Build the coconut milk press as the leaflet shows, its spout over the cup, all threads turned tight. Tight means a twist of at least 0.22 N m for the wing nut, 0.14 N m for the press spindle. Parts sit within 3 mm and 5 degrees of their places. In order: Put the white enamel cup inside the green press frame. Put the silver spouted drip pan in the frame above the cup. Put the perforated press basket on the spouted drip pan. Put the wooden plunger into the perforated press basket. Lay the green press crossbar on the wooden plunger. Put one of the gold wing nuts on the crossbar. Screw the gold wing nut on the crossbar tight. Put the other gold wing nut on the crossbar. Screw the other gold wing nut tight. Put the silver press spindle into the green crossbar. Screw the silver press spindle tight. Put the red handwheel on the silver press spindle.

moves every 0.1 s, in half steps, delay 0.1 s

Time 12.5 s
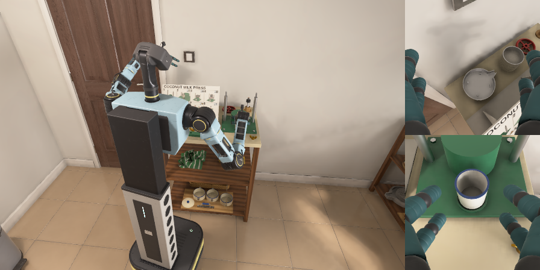C534 R559699584510560580599499488066t519459631i519541631m481541631r481459631e531690470 L438624670557557559572500430112t519566631i519434631m481434631r481566631e373631580

L496498489500496500500
L492498477501490502500
L485498456501482502500
L479500436502474499500
L472500413502464499500
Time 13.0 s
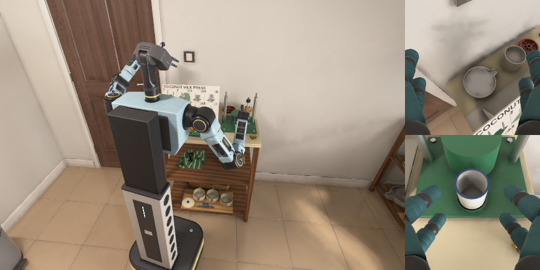C534 R559699584510560580599499488066t519459631i519541631m481541631r481459631e531690470 L436624664552557564578501437112t519566631i519434631m481434631r481566631e367633578

L468500397502458499500
R499498498 L466500393502458499500
L469500403500460500500
L476500424500468500500
L482500446498476501500
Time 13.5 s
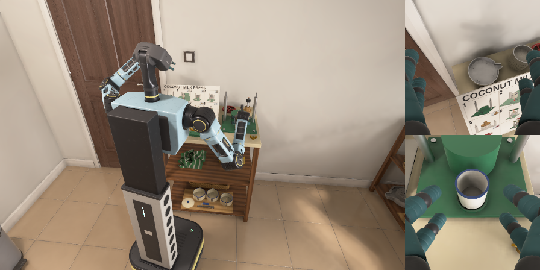C534 R558699584510559580599499488066t519459631i519541631m481541631r481459631e531690470 L430624645532555577592501461112t519566631i519434631m481434631r481566631e355636574

L490500469
hold
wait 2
L498498496
hold
B500502498
